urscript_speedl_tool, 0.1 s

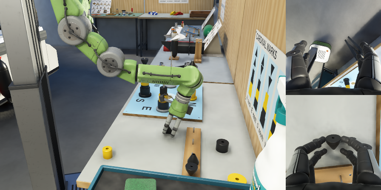R 109 577 956, -28 96 9, 31 0 95, 36, tips 18 -26 147, 18 26 147, -18 26 147, -18 -26 147. L -377 341 1763, 0 100 0, 91 0 42, 126, tips 18 74 147, 18 -74 147, -18 -74 147, -18 74 147. Base. Camera 598, -1 40 92, 100 1 0

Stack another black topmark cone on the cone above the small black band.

speedl(in_tool([0.000, 0.000, 0.000, 0.00, 0.00, 0.00]), a=5) # right
rq_move(216) # right
set_thumb([0.000, 0.044, -0.020]) # right
set_index([0.000, -0.065, -0.025]) # right
set_middle([0.000, -0.067, -0.025]) # right
set_ring([0.000, 0.066, -0.025]) # right
speedl(in_tool([0.000, 0.000, 0.000, 0.00, 0.00, 0.00]), a=5) # left
rq_move(0) # left
set_thumb([0.000, 0.000, 0.000]) # left
set_index([0.000, 0.000, 0.000]) # left
set_middle([0.000, 0.000, 0.000]) # left
set_ring([0.000, 0.000, 0.000]) # left
set_base([0.000, 0.000, 0.00])
